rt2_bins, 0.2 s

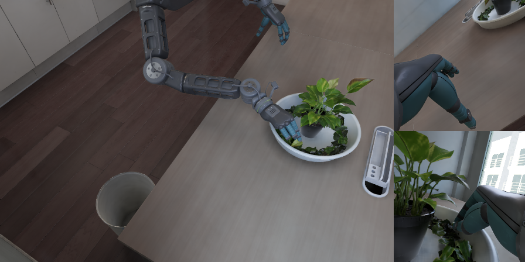R 720 -467 812, 72 -9 -69, 51 -60 61, 0, tips 15 39 124, 17 52 126, 6 44 70, -10 40 63. L 459 -17 854, 0 -2 -100, -99 10 0, 96, tips 15 12 123, 21 -106 124, 4 -106 125, -13 -107 122. Base. Camera 743 -1125 1558, -34 55 -77, 87 49 -4

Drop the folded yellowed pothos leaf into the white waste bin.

0 119 124 149 144 117 124 255 128 128 128 128 128 128 128 128 128 128 128 128 128 128 128 128 128 128 0 128 128 128 128 128 128 128 128 128 128 128 128 128 128 128
